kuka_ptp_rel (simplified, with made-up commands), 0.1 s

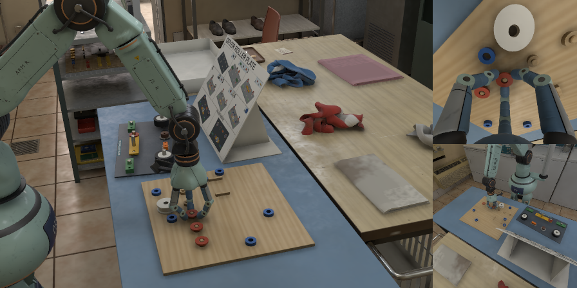R joints 10 37 112 2 27 -36, 451 -78 884, 0 1 -100, 91 41 0, 25, tips 0 -20 146, 17 10 146, -19 11 146. Torso joints 321. Base. Camera 260 -1212 1685, 20 86 -47, 97 -25 -4

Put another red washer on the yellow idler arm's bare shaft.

PTP_REL {A1 -0.34, A2 -1.32, A3 0.30, A4 -0.13, A5 1.02, A6 0.47}
GRIP(10.9)
